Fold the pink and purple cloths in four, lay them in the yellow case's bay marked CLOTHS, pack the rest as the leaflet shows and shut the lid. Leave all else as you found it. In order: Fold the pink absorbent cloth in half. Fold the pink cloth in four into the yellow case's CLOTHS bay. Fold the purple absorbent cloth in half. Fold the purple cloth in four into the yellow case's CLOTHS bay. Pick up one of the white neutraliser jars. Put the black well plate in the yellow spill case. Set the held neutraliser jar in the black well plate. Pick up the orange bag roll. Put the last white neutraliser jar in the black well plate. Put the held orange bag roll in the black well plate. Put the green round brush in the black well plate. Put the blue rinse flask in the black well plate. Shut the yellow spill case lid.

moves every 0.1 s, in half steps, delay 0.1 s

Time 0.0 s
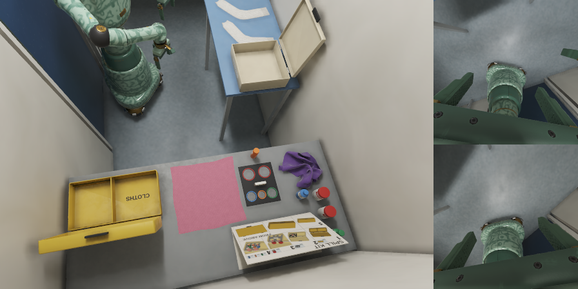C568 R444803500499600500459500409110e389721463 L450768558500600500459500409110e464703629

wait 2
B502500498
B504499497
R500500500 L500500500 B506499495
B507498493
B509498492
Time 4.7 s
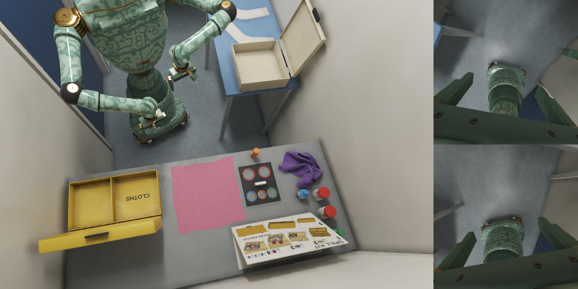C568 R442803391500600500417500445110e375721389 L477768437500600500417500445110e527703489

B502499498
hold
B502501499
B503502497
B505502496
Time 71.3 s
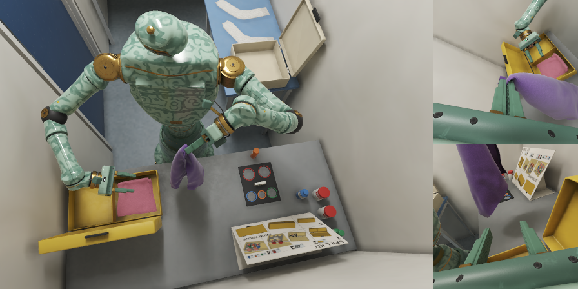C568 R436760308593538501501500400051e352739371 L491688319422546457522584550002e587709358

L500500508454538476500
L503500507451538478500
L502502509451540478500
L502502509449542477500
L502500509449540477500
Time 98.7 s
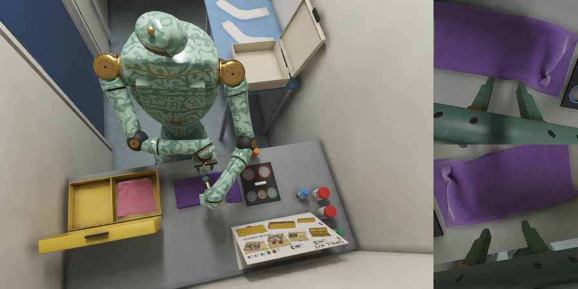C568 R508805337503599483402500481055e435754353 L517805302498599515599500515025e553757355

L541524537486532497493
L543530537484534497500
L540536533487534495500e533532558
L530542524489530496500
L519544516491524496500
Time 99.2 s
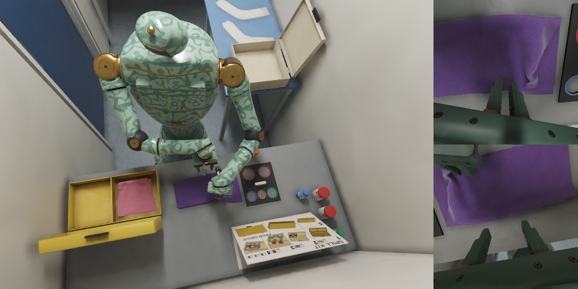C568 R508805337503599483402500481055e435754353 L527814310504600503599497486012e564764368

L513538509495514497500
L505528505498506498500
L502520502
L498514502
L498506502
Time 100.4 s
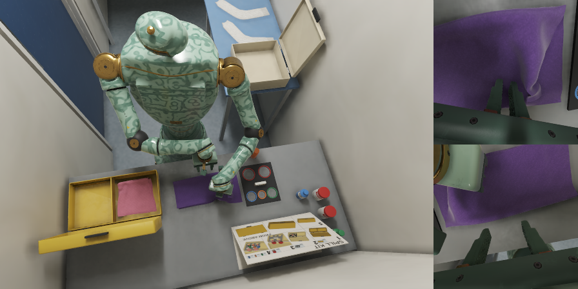C568 R508805337503599483402500481055e435754353 L529823312506600499597494477012e565768374

L500504502
L504504501
L511502498
L515500497500500500513
L515502497
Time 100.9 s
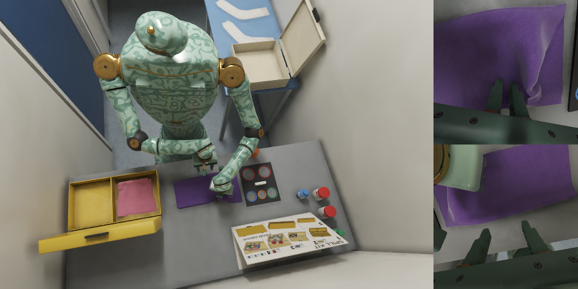C568 R508805337503599483402500481055e435754353 L530824312506600499597494477012e565768374

L513502497500500500513
L515502497
L516502499500500500513
L516502499
L515502499500500498513
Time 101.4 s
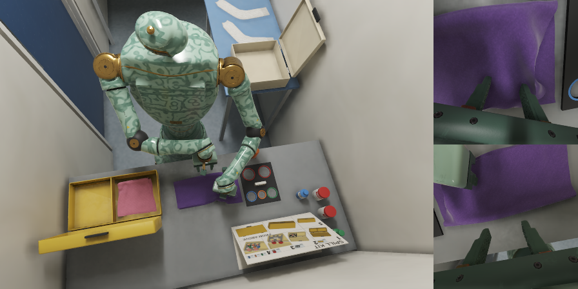C568 R508805337503599483402500481055e435754353 L534824311505600499597495477052e567767375

L515502497
L515502497500500500513
L517502497
L515502499500500498513
hold
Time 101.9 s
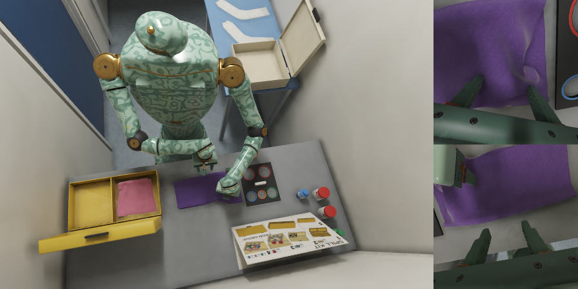C568 R508805337503599483402500481055e435754353 L538824310504600499597495477078e569766375

hold
hold
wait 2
L500484500500498498500
L496466499502494498489
L481448494504486501500
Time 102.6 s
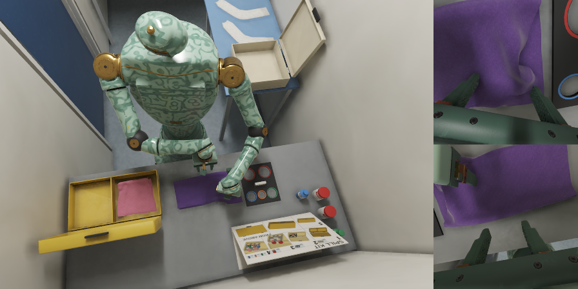C568 R508805337503599483402500481055e435754353 L539823310505600499597495477091e570766375

L464440489507476504483
L445450481511470504500
L434466474514468503493
L430478473514468503500
L435484477512472502500
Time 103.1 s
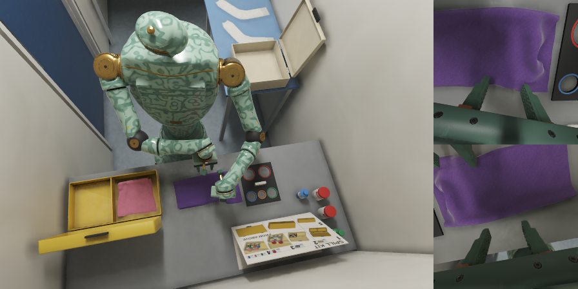C568 R508805337503599483402500481055e435754353 L528810306502600508600498499056e563761364

L448490483510478502500
L464492489506484501500
L477494491504490501500
L487496495502494500500
L494498499
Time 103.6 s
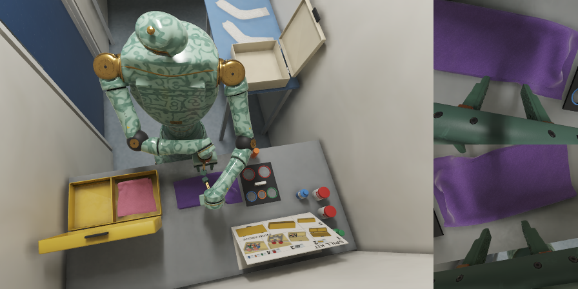C568 R508805337503599483402500481055e435754353 L516808301498599516599499517056e552757355

hold
hold
L500500500
R500502500 L500502500
R501512494 L500514500
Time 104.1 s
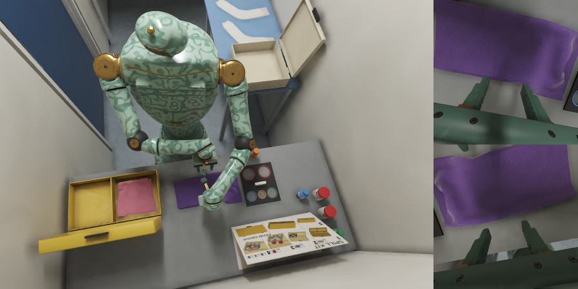C568 R508805337503599483402500481055e435754353 L515808301498599517598499519056e552757355

R502526488 L498528502
R502544482 L498546502500502500500
R502556480498502498500 L500558502
R501558484 L500552502500502502500
R500552490 L498538502
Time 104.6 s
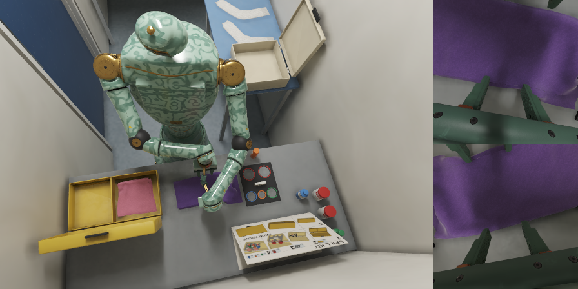C568 R509816333503599483402500482055e436756355 L514819301498598518598499518056e548760356

R501538496 L500526502
R500526500 L500518502
R500516500 L500508500500502500497
R500510500500502500500
R500506500 L500502500500500500500
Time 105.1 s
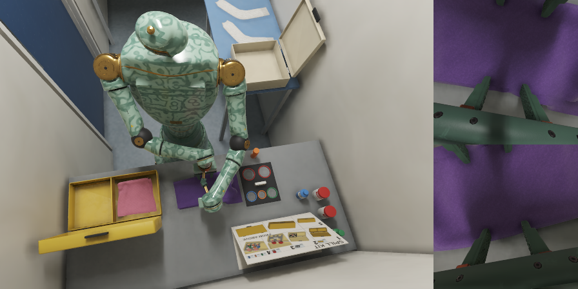C568 R509824332503598483402500483055e438759358 L514824301497598517599500517053e547761357

hold
hold
hold
L502502502500500500503
hold
L500502502500500498497
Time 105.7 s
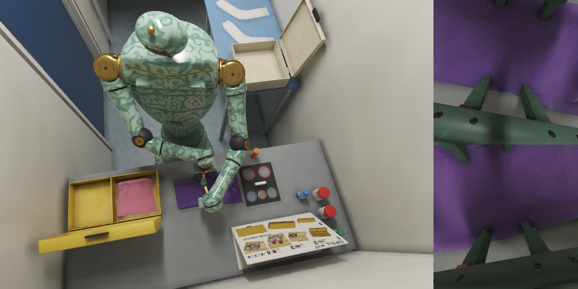C568 R509824332503598483401500483055e438759358 L514824301496598517599501517056e547761357

hold
hold
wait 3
R500502500
R500504500 L502504502500500500503
R500506500
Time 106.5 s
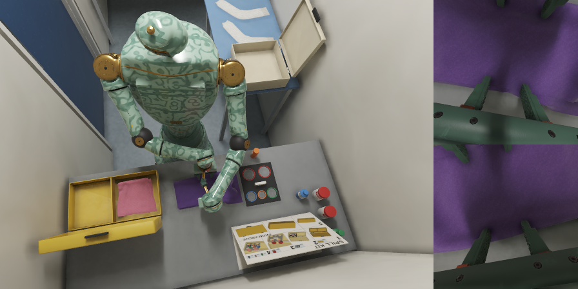C568 R509825332503598483401500483055e438759358 L514824301497598517599500517053e547761357

L502504502500500498497
hold
hold
hold
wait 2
R498506500500500500490 L502504500502500498492
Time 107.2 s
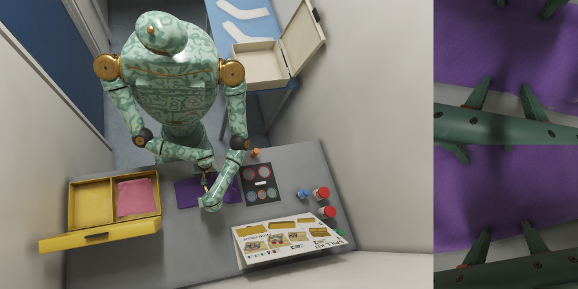C568 R509825332503598483401500483055e438759359 L514824301497599517599500517052e547762357

R498506500500500500490 L500504500502500498490
R496506499500500498490 L500504502500500498490
R496504499500500498490 L500504502500500500490
R496506499500500500490 L500504502500500500491
R498506500500500500490 L500504502500500498490
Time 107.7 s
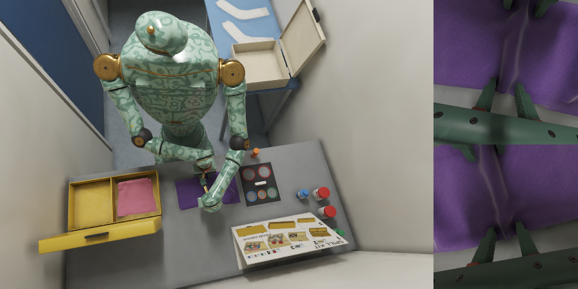C568 R509825332504598483401501483035e438759358 L514824301496599517599501517033e546761357

R496506499500500500490 L498504502500500498490
R496506499500500500490 L498504500502500498490
R496506499500500500490 L498504500502500500493
R496506499500500500492 L500504502500500500493
R496506501500500500492 L500504502500500500495
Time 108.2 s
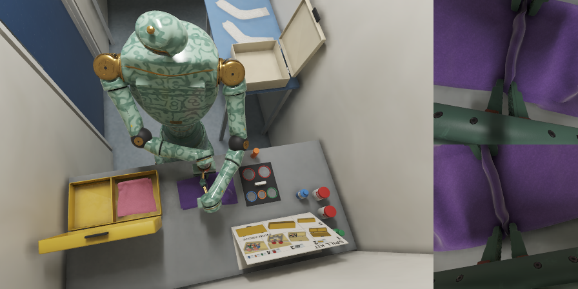C568 R508825331504598483401501483015e437759358 L513824301497598517599500517010e545761356

R496506501
R496506499500500502495 L498504502
R496506499
L500504500500500498490
hold
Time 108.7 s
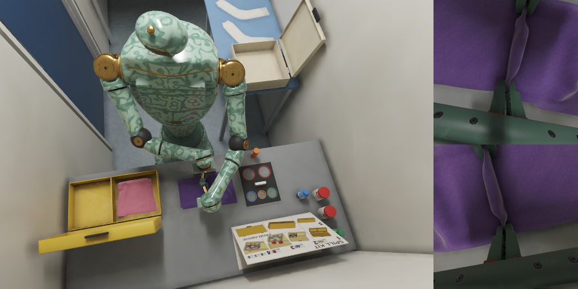C568 R508825331503598482401500483003e437759358 L512824301497598517599501517005e545761356

hold
R496500499 L502498502
R496492499 L502490502
R498476500 L500476500
R500462502 L500462500
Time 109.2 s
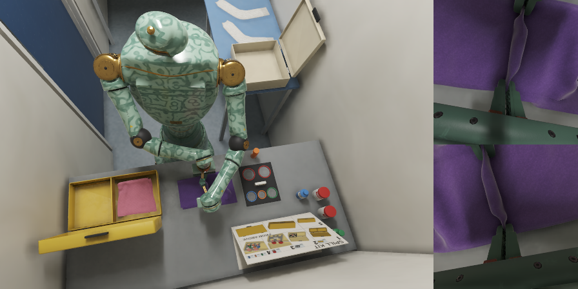C568 R507824331503598482401500483003e436759358 L513823301497598517599500517004e546761356

R500452502 L500452500
R500448500 L500448500
R500456500 L500454500
R500468502 L500468502
R500484502 L500484502
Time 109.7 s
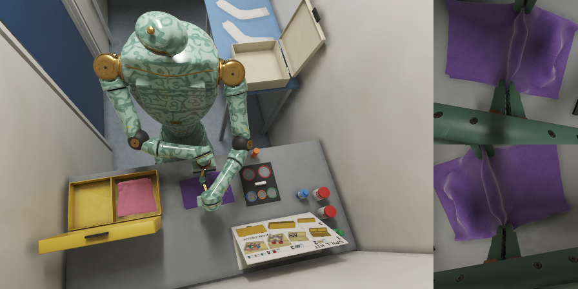C568 R507813331503598482401500483003e435756355 L513812301497599517599500517004e549759355

R500496500
hold
hold
hold
R498482500 L496484499500498500500
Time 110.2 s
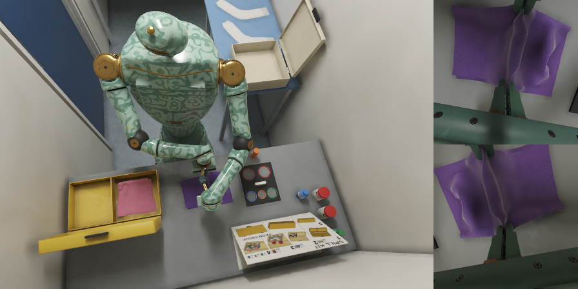C568 R507810331503598482401500483003e435756355 L513810301497598517599500517004e550758355

R496464499500498498500 L496466499498496502500
R491440496500492500500 L498444498498492502500
R483422492498484500500e480466469 L500428498498484500500
R479414492498476500500 L502416498496476499500
R474414489496470501500 L506414499496468499500
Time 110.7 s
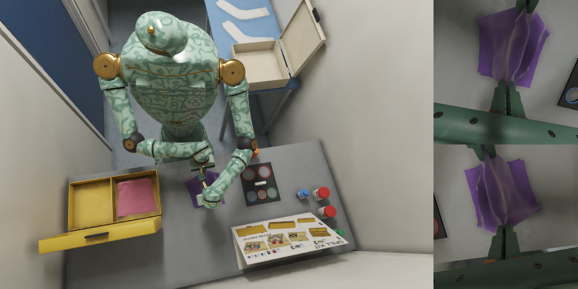C568 R506798330505598482403501477003e432751350 L512798300496599515597501523004e553754352

R470416488494464501500 L506416501496464501500
R466416485494462501500 L504416501494462501500
R457422479493462503500 L494422499494462501500
R448428475493462503500 L482430496494462501500
R435440468493462503500e438480485 L467440493493462503500e495466483
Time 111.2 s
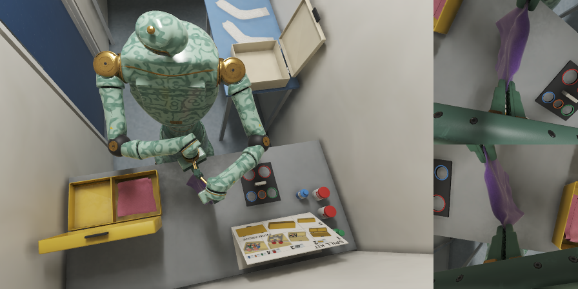C568 R495774325512597479417498444003e421741342 L512774300492599506583503556004e563740349

R423454466493464503500e430494494 L453452492493464503500e483476482
R414470462493464505500e422504502 L442468492493464503500e473484480
R410482459493464505500e422512511 L437480489493462503500
R408490459493464505500e425518519 L433490488491462504500
R408496459491462504500 L430496492491462504500
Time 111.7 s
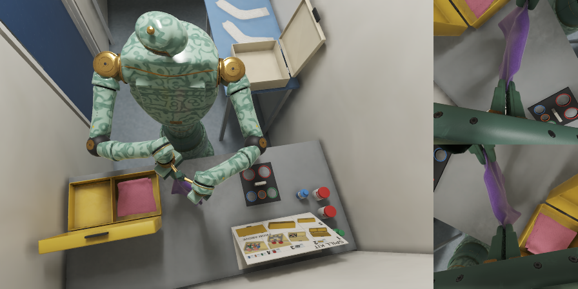C568 R476765316516596478438493422003e402739341 L500765298489599498561508578004e558733344

R409498457491462506500 L428498493491464504500
R411498457493464507500 L428496492491464506500
R413498456493464507500e452518527 L428498492491464506500
R415500456491464506500e460520527 L428498493491464506500
R419500459491466506500e465514523 L429498496493466507500
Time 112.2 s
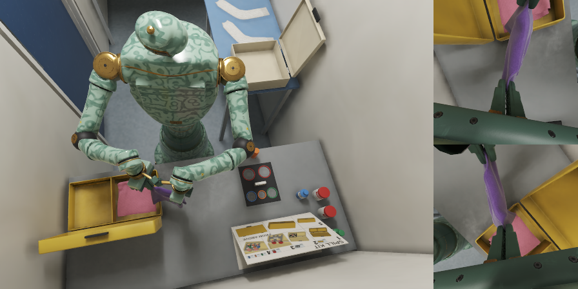C568 R449764303521595478473484405003e384744348 L479764295487598485527518595004e546733340

R426498461493468507500e472508517 L434496495493468507500
R436498464493472507500e481504512 L440498496493472507500
R443500468493474507500e485504511 L444498497493474507500
R447498471493476507500e488502508 L447498497493476505500
R448500473494478507500e491502506 L449500498493478505500
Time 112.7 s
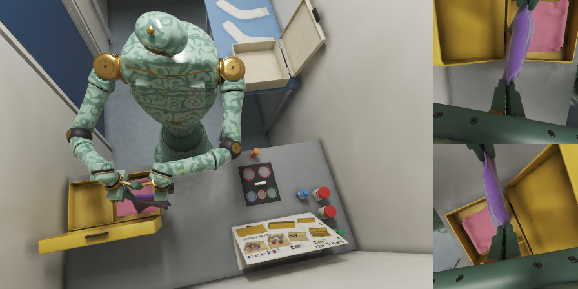C568 R431764293522595477500477403003e377747353 L462764294487596476499524597004e532731338

R449502471495478505500 L448500494495480505500
R449504471495480505500 L447502491495482505500
R448510473495488505500 L447508487495486503500
R453516478497494504500 L452516484497492504500
R461526480 L461526482
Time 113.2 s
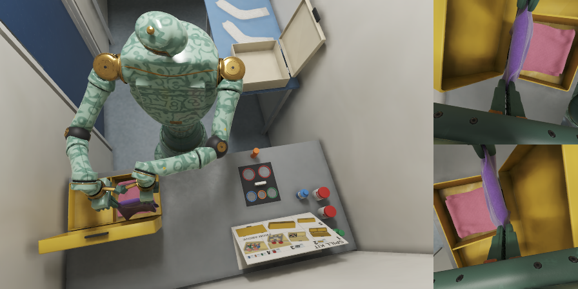C568 R418765286522595477516473405003e375747354 L449765291489595471484527595004e518730339

R471534480 L471536480
R486542481498500500500 L486542481498500500500
R495546483e521528506 L495546483
R500546492 L502546492496500499500
R500544502496500501500 L502546502
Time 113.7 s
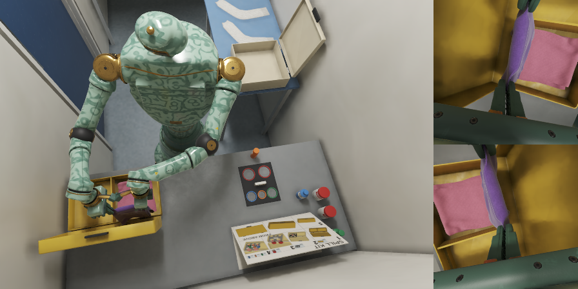C568 R412776280522595477517473405003e377751356 L442776286489595470482528594004e509731342

R496540518 L498542518
R493538533 L493540535
R493540545 L493540545
R491542553502498500500 L492542551502500500500
R490542557504500501500 L490544557504500501500
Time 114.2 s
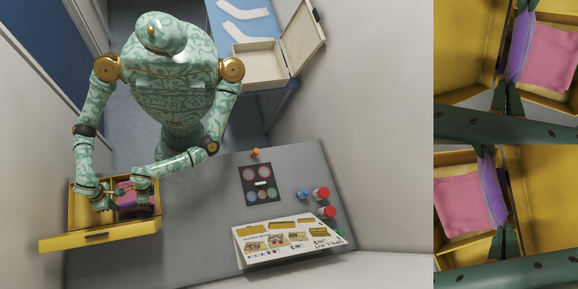C568 R411788288522594475517471406003e375759364 L441788294489594468482529594004e511739344

R490544561506500501500e479526551 L490544561504500501500
R487548563506500501500e483524554 L489548563506500501500
R488548559508500502500e481520551 L490548561508500502500
R488550557508498502500e483516545 L488548557508500502500
R491550553510498502500e487514542 L489548553508500502500
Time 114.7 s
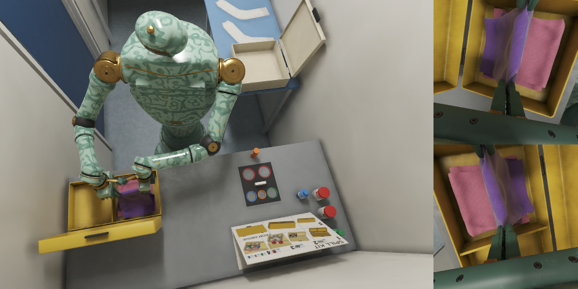C568 R407801304521596480518476404003e369766378 L438801310488596473482525595004e513749348

R490550549510500502500 L492550551510500502500
R493548544512500502500 L493550545512498502500
R494546538512500502500 L495546536512498502500
R494542529512500502500 L494540527512500502500
R496532520510500502500 L496532520510500502500
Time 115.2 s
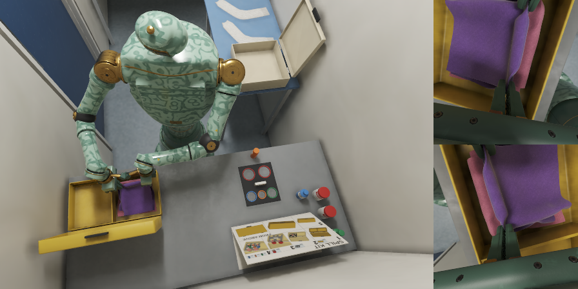C568 R405814316519598490518486403003e367769387 L435814321486597482481515597004e512756354

R498520512506500501500 L500520512506500501500
R499508506
L502502502502500500500
hold
hold
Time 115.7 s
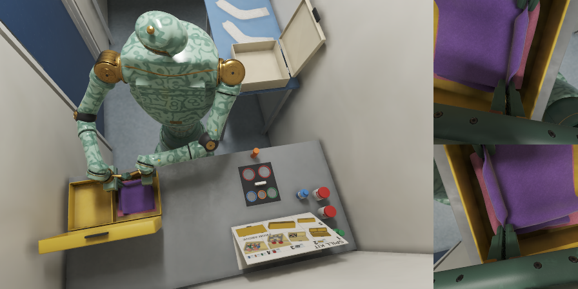C568 R405818318519598493518490402003e367769388 L435818323485598486481511598004e511758355

R500500500500500500519 L500498500500500500518
hold
hold
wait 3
R502496502
R502492502 L500494502
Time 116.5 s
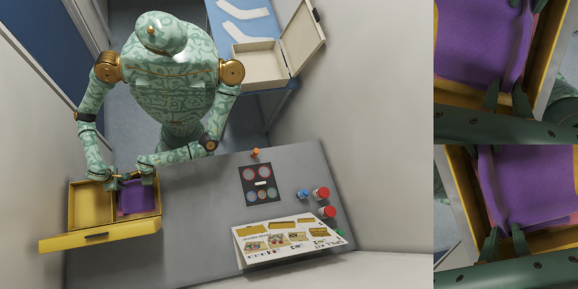C568 R405818318519598493518490402022e367769388 L435818323485598486481511598022e511758355

R499486504 L499486504
R499474506 L501472506
R498460508 L500460508
R500446508e484484491 L500446508
R505436505e483478484 L505436507500498500500
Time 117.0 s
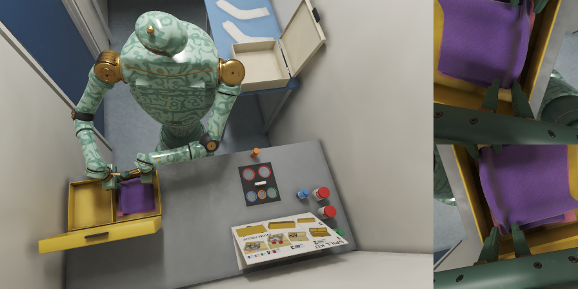C568 R405814319519598493518490402022e365767388 L435813324485598486481511598022e512757354

R521428496502504498500e488474467 L524432503500490500500
R543426490502508498500e500474451 L547434497500482498500
R569430481502512498500 L577442493500472498500
R589432475502516498500 L600446492500464498500
R597436473502518498500 L612452492499460496500
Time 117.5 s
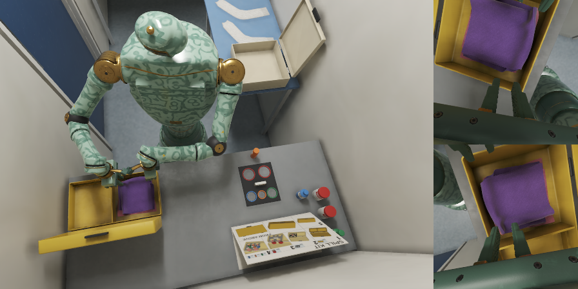C568 R413794317519598493513490401022e364761378 L445795324487598484469511594022e522752349

R601436474500518498500e555472419 L616452493499460496500
R602436472501518496500e563470421 L616452493498458498500
R604436472501518496500e567462424 L618452493498458498500
R604436472503518496500e570454426 L618454491498458498500
R599436473503518496500e574452436 L616452491496458497500
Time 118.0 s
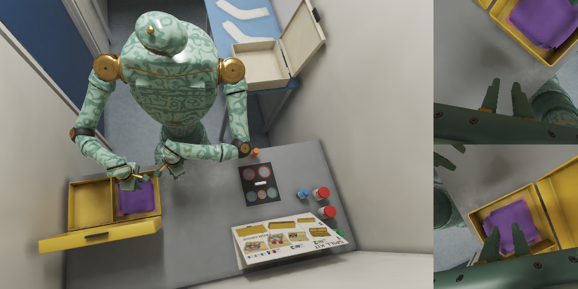C568 R440777309519598491496492400022e378752356 L475782322496598479437514576022e548743345

R597438475501518496500e579450445 L616452493496458499500
R595440474501518496500e579450453 L613452495496458499500
R584448478500516498500e573454462 L609454494496460499500
R569458483500512498500 L599460494494464499500
R546470487498508498500 L578468496496472499500
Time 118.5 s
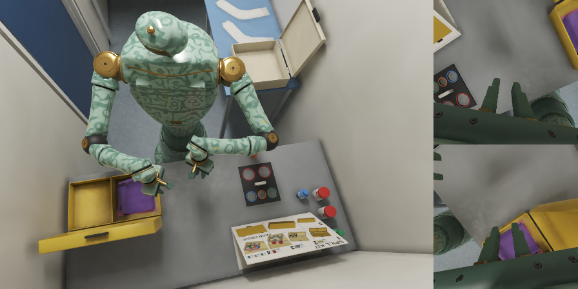C568 R466761302519598490479494402022e399738341 L505769320505597475413516547022e572730350

R526480493498504498500 L556476497498480500500
R513490497500502498500 L533486499498488500500
L517492497498492500500
hold
L502498500
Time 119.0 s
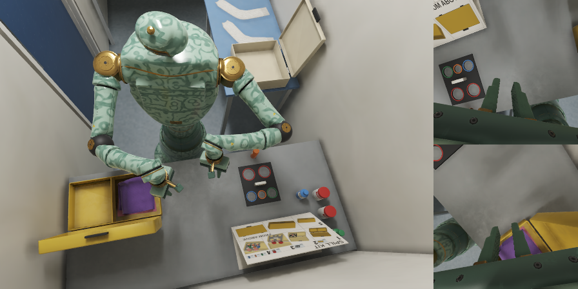C568 R473756300519598489475494403022e406733338 L519764319509596473407517531022e583724355

hold
R500498500
hold
hold
R500508502e487492495 L500508502e503492496
R500522502e476490487 L500522502e506490493
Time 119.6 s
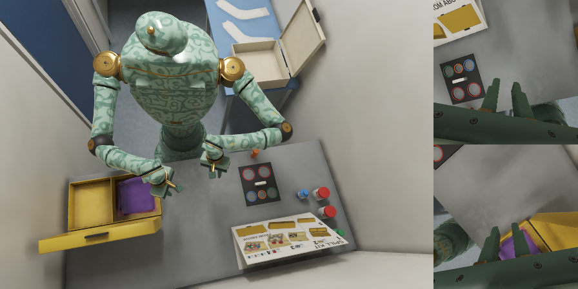C568 R473756300519597489475494403022e406733338 L519764319509596473406518531022e583723355

R500536500e473498484 L500536498e506500491
R500548498e475508485 L500548498502500500500e506512491
R500552498e478514485 L500552500e504520491
R500548500e482520486 L500550502e504524491
R500540502e486522487 L500542502e504524491
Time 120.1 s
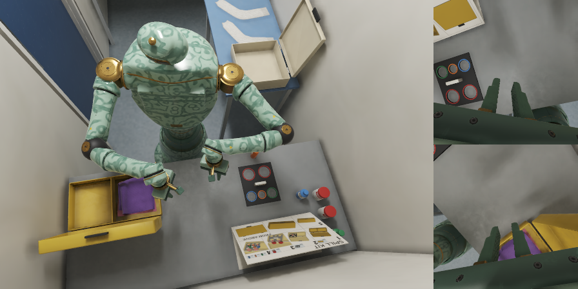C568 R473767300519597489475494403022e400734335 L519775319509596474407517531022e584725353

R500538502e488524487 L500536500e502524490
R500538502e491524486 L500536500e502526488
R500538500e491524486 L500540502e502526488
R500540502e491522486 L500540502e502526488
R500536502e491520486 L500536502e502524488
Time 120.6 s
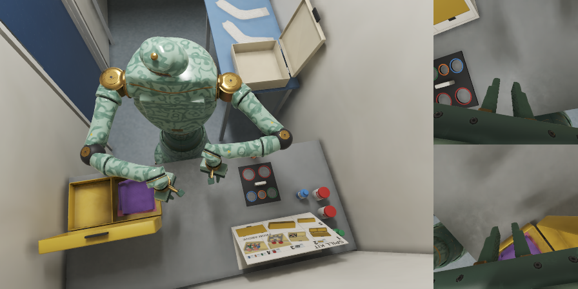C568 R473779300519597489475494403022e397741331 L519786319509596474407518531022e585732350

R500534502e491516486 L500534502e502522488
R500528502e491510486 L500528502e502516488
R500514502e492500488 L500516502e502504490
Re495492493 L500502502498500500500e501496496
Le502494500
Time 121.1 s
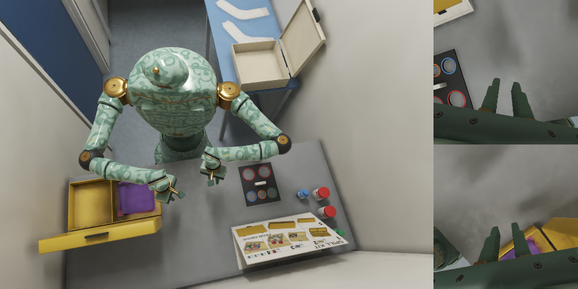C568 R473787300519597489475494403022e395744327 L519795319509596474407518531022e585737347

L500498502
hold
R500502500
L508500500500498500500
L524500501500494500500
